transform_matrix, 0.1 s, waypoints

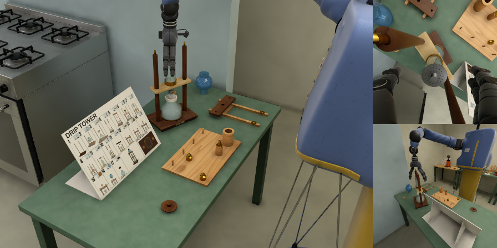R 855 -267 314, 2 1 -100, -46 89 0, 152, tips 0 -87 178, 15 89 178, -15 89 178. Base. Camera 11 1191 1136, 38 -73 -57, -89 -46 0
matrix: -0.886 -0.463 0.019 0.855 -0.463 0.886 0.014 -0.267 -0.023 0.004 -1.000 0.314; gripper: 0.152; thumb: 0.000 -0.087 0.178; index: 0.015 0.089 0.178; middle: -0.015 0.089 0.178
base: 0.000 0.000 0.000

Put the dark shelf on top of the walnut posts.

matrix: -0.886 -0.463 0.011 0.856 -0.463 0.886 0.009 -0.266 -0.014 0.003 -1.000 0.314; thumb: 0.000 -0.091 0.177; index: 0.015 0.090 0.178; middle: -0.015 0.091 0.178
base: 0.000 0.001 0.000
